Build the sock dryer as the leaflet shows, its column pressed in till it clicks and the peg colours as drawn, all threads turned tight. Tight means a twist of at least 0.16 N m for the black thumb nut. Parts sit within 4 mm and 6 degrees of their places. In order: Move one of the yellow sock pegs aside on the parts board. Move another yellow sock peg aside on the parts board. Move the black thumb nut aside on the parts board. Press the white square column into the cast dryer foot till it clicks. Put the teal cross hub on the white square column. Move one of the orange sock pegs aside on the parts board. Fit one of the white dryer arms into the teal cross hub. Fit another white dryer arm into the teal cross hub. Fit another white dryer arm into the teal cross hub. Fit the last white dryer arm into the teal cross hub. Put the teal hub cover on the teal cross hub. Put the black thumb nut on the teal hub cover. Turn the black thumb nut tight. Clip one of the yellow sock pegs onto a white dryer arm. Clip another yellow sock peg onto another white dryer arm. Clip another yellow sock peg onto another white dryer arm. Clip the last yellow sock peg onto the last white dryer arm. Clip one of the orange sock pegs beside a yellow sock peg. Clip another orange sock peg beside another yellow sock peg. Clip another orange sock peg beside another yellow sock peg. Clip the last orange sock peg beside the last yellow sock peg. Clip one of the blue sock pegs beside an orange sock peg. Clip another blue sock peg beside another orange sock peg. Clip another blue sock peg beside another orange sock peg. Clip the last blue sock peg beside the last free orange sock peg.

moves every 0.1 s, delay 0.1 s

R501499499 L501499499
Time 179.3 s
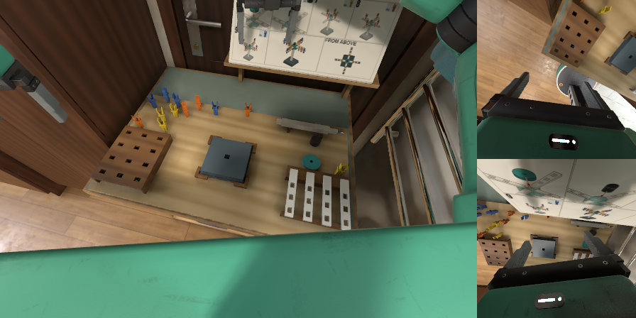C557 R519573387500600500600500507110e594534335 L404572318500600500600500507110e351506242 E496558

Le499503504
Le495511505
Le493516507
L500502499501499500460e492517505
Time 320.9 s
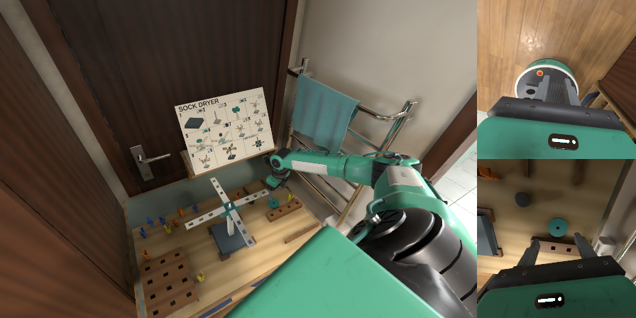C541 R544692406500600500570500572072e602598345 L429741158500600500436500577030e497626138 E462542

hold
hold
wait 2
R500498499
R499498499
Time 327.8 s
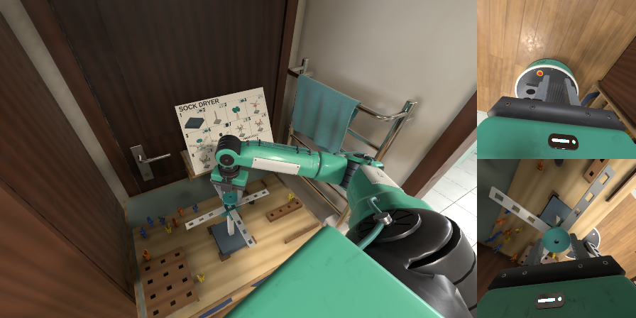C541 R495649365501600501597499475055e585604353 L429741158500600500436500577030e498626139 E462542

hold
hold
hold
R500500498
R500501498
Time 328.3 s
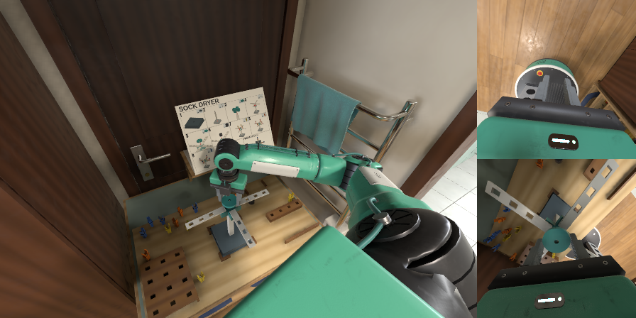C541 R494650364501600502597500475055e584605352 L429741158500600500436500577030e498626139 E462542

R500503498
R500505499
R500508499
R501510499
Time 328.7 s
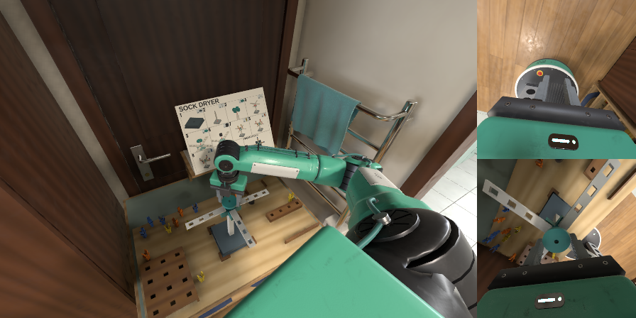C541 R494651364501600502597500475055e585605352 L429741158500600500436500577030e498626139 E462542

R501511498
R500509498
R500505499
R500501499
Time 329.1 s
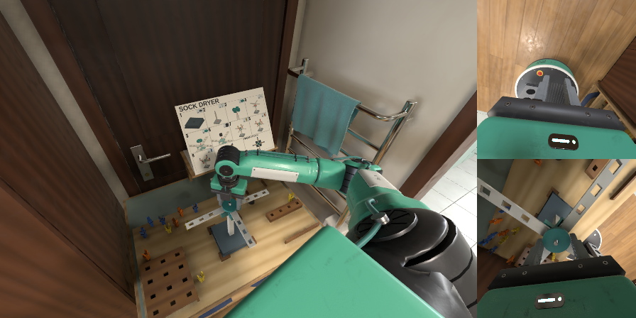C541 R494656364501600502597500475055e585607351 L429741158500600500436500577030e498626139 E462542

hold
hold
R500501499500500500515
hold
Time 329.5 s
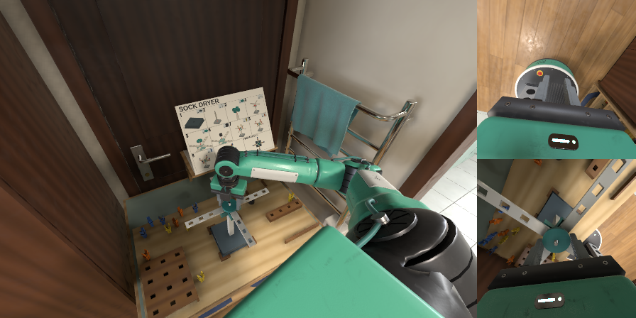C541 R494656364501600502597500475055e585607351 L429741158500600500436500577030e498626139 E462542

hold
hold
hold
hold
R500491499
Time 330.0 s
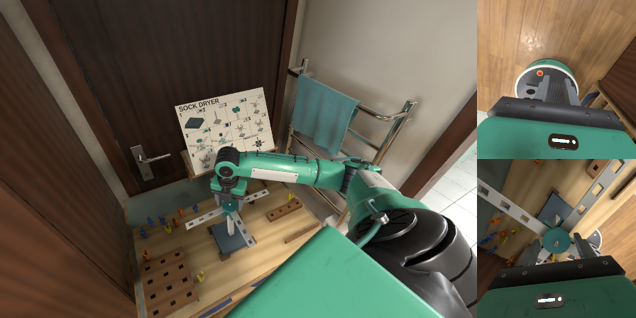C541 R494657364501600502597500475070e585607351 L429741158500600500436500577030e498626139 E462542

R501483500500499500476
R502474502500497500500
R504470506500493500500
R509476517500485500500
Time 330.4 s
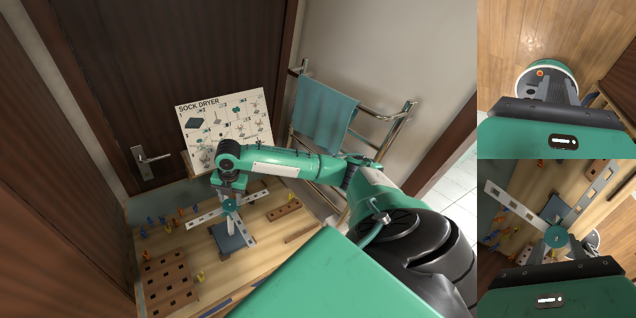C541 R495649365501600502597500478046e585605352 L429741158500600500436500577030e498626139 E462542

R515486528500475500500
R519499536500465500500
R521509540500459500500
R520524538500455499500
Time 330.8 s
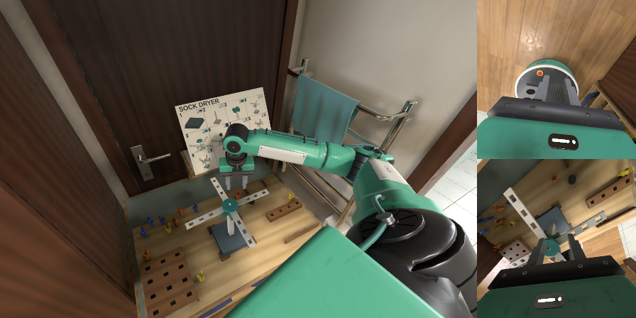C541 R501645378500600501598500519046e589598354 L429741158500600500436500577030e498626139 E462542

R517538534501453500500
R515548530501452500500e502500499
R516552528501452500500e497504500
R515554528501451500500
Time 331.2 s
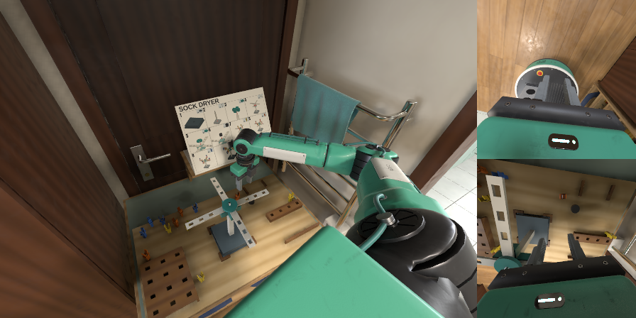C541 R509662393500600500563500578046e591596353 L429741158500600500436500577030e498626139 E462542

R514554528501451500500
R514551526501453500500
R512544523501459500500
R509533516501470500500
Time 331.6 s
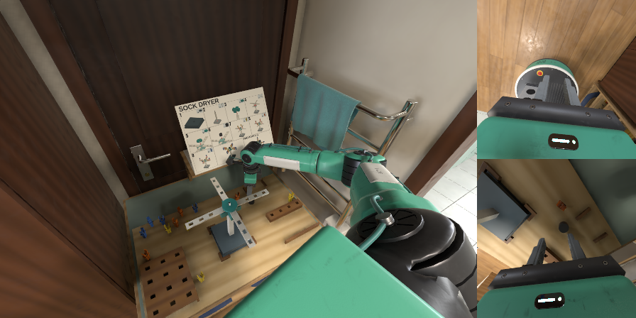C541 R515685405500600499498501600046e587601353 L429741158500600500436500577030e498626138 E462542

R505520508501481500500
R502508503501491500500
hold
hold
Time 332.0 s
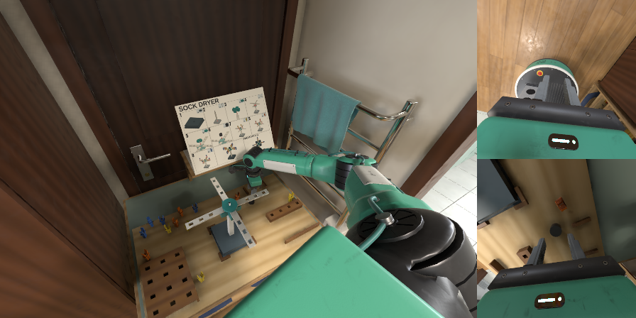C541 R517692409500600500474500597046e583604353 L429741158500600500436500577030e498626138 E462542

R499499498
hold
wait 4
R499499499
hold
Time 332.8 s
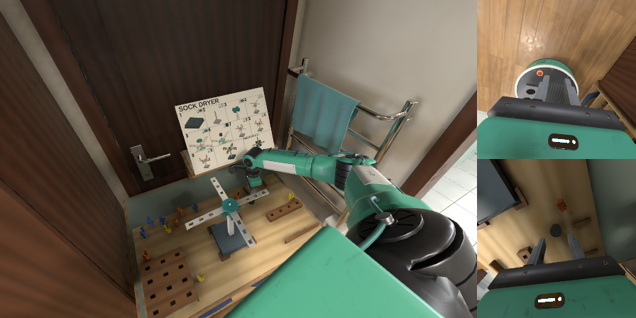C541 R517692409500600500474500597046e583604353 L429741158500600500436500577030e498626139 E462542

hold
hold
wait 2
R501498499
hold
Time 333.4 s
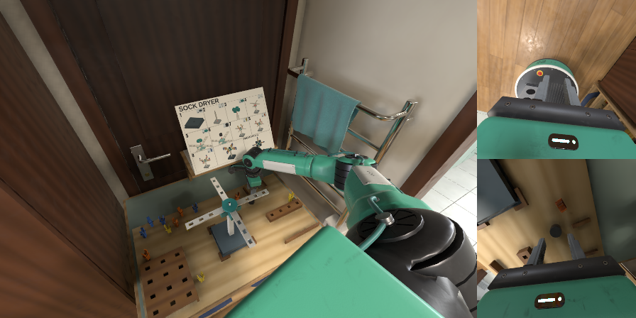C541 R517693409500600500474500597046e582605353 L429741158500600500436500577030e498626138 E462542

hold
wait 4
R500502498
R501507497
R502514497
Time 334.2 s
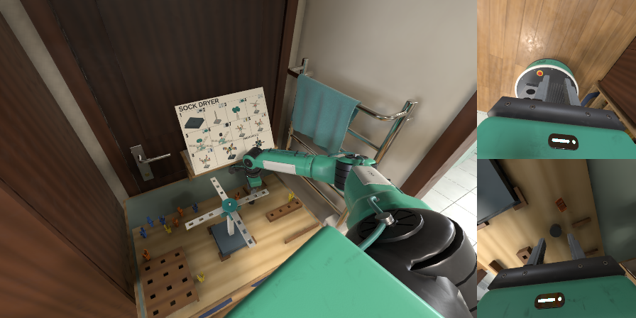C541 R517693409500600500474500597046e583605353 L429741158500600500436500577030e498626139 E462542

R503520498
R502529498
R500534498
R500523498
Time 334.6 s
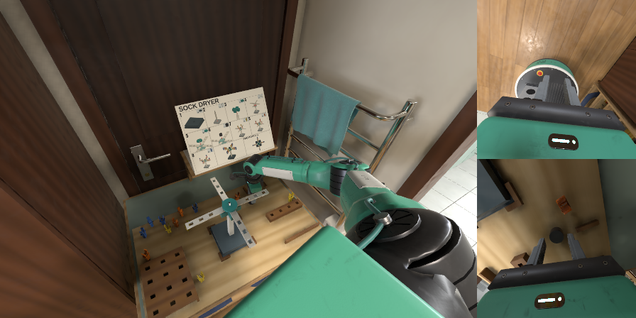C541 R518704409500600500474500597046e580609352 L429741158500600500436500577030e498626139 E462542

R500507499
R500499498
R500498498501500500474
R500499499
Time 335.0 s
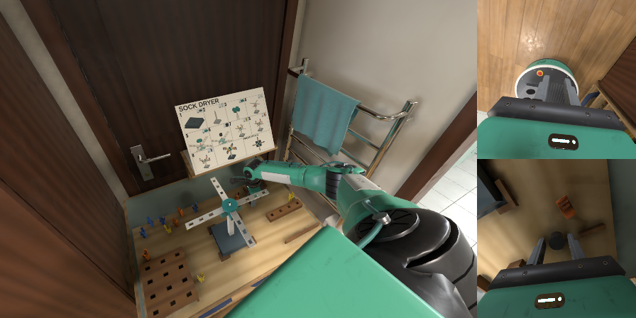C541 R518708408500600500474500597046e577612351 L429741158500600500436500577030e498626138 E462542

hold
hold
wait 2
R499493499
R499485498500499501500
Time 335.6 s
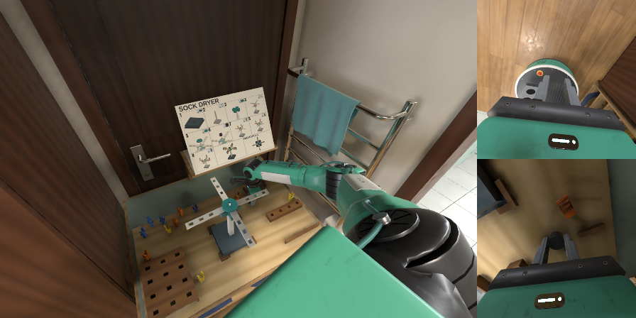C541 R518708409500600500474500597031e577612351 L429741158500600500436500577030e498626139 E462542

R499473497500496500500e512485504
R499463494500492500500e516480505
R495457487500481500500e518478505
R491454479500469500500
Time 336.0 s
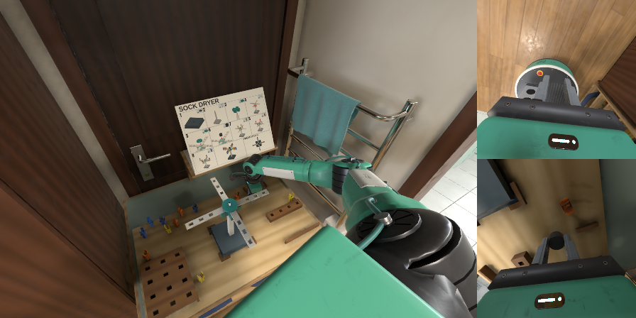C541 R518698407500600501468499595031e582606352 L429741158500600500436500577030e498626138 E462542

R488448472500460500500
R487443469500454500500
R487441467499451500500
R486441467499451500500
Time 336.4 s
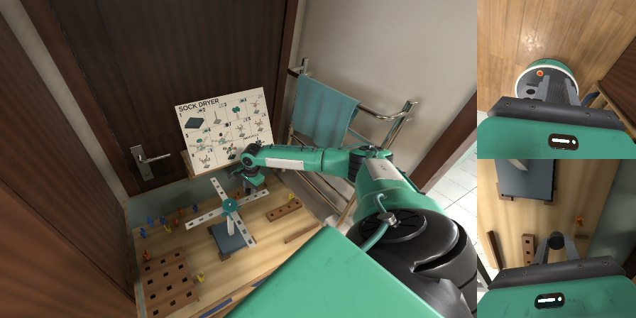C541 R514680399500600501429499571031e591596354 L429741158500600500436500577030e498626138 E462542

R486443467500451500500
R485445465500451500500
R484457461500453500500
R483471457500455500500
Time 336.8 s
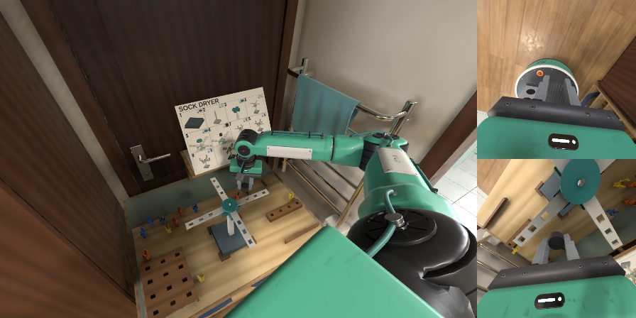C541 R507653383500600500400500497031e595587355 L429741158500600500436500577030e498626139 E462542

R482486455500458500500
R483497457499464500500
R487502466499474500500
R492501479500485500500e493501503
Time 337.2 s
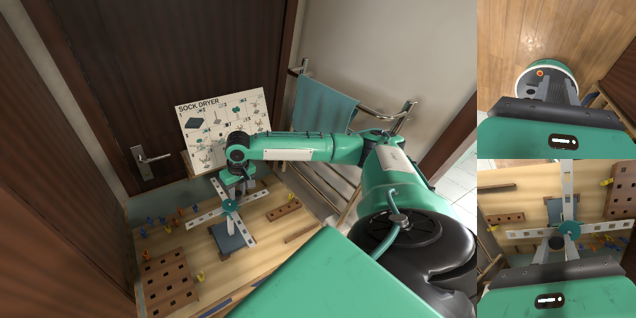C541 R500646365500600500420500440031e592587357 L429741158500600500436500577030e498626139 E462542

R496500489500493500500
hold
hold
hold
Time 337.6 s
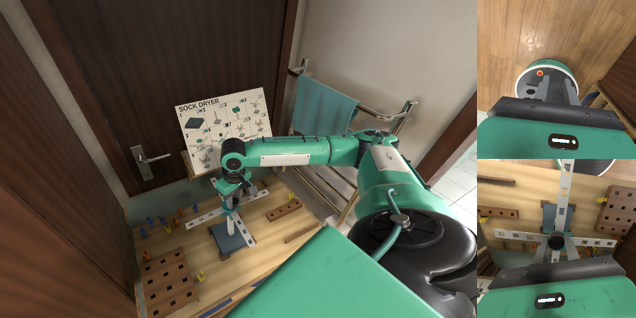C541 R498647360500600499429500429031e590587358 L429741158500600500436500577030e498626139 E462542

hold
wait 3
R496499502
R492499505501499500500
R490500508501499499500
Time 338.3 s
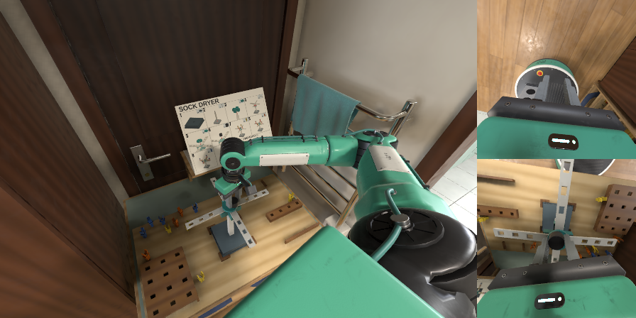C541 R497647361500600499429500429031e589588358 L429741158500600500436500577030e498626139 E462542

R490501508502500499500
R493501505
R497500501
hold
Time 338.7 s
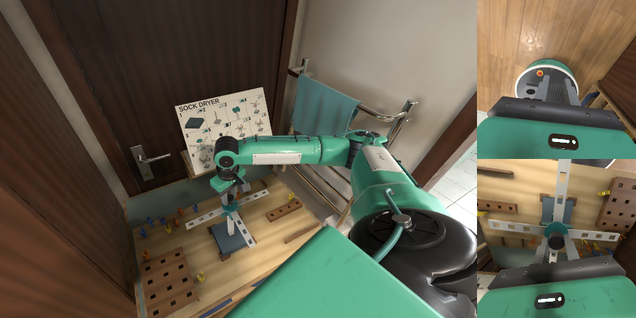C541 R494648364501600501430502429031e585589359 L429741158500600500436500577030e498626139 E462542

hold
R501501499
R501503499
R501504499
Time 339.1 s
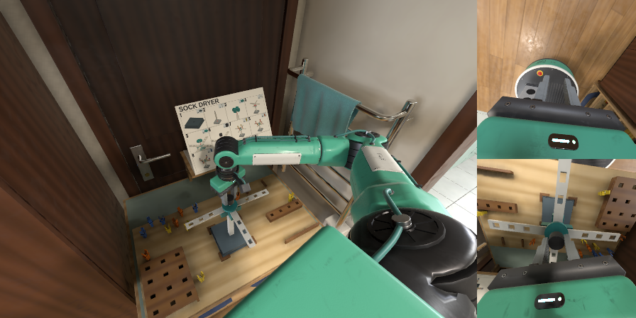C541 R494648364501600501430502429031e585589359 L429741158500600500436500577030e498626139 E462542

R500505498
R500505498
R500504498
R500502499
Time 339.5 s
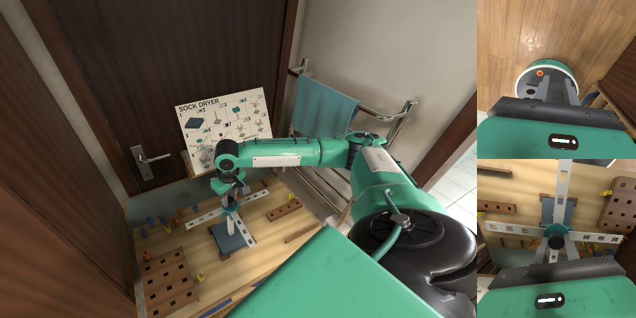C541 R494650364501600501430502429031e585590359 L429741158500600500436500577030e498626139 E462542

hold
R500500498500500500500
hold
R501500499500502500500
R500500499499513500500
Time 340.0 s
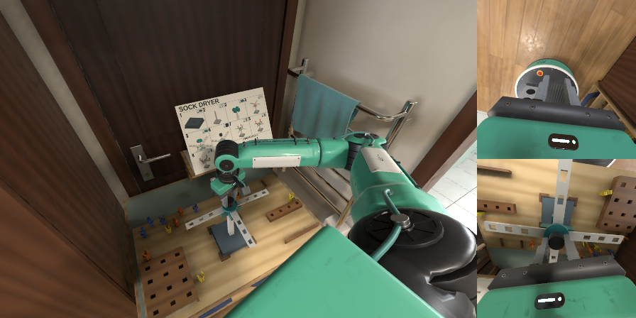C541 R494651364501600501429501429031e585590359 L429741158500600500436500577030e498626139 E462542

R500500499499527500500
R500500498500542500500
R500500499500553500500
R500500499499558500500
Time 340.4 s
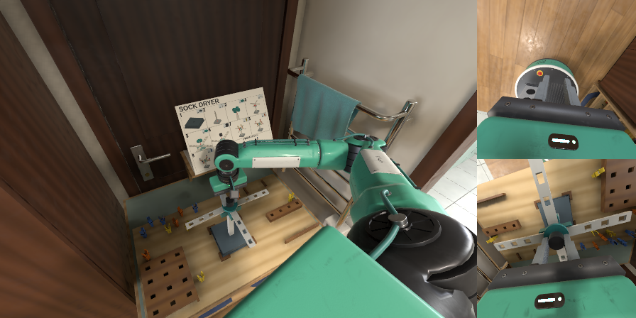C541 R494651364501600501405501468031e585592358 L429741158500600500436500577030e498626139 E462542

R500500499499559500500
R500500499499560500500
R500500499499559500500e501505498
R501500499500559500500
